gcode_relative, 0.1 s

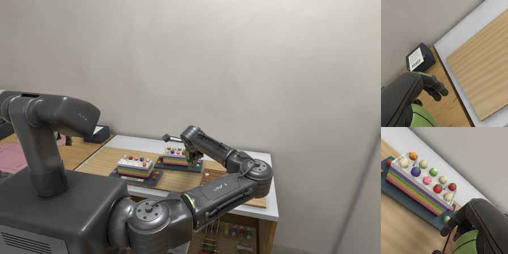R 548 -185 950, -1 1 -100, 100 8 -1, 13, tips 15 27 124, 15 66 126, 7 44 74, -10 40 66, -21 39 59. L 443 393 1012, 0 0 -100, -100 1 0, 69, tips 15 -5 124, 23 -89 125, 6 -88 125, -10 -40 66, -22 -39 60. Base. Camera -303 -392 1536, 88 22 -42, 24 -97 1

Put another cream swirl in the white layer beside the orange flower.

T1 G91 G1 X5.7 Y-22.4 Z-5.3 A0.0 B0.1 C2.8 S13.1
T2 G91 G1 X0.0 Y0.0 Z0.0 A0.0 B0.0 C0.0 S68.9
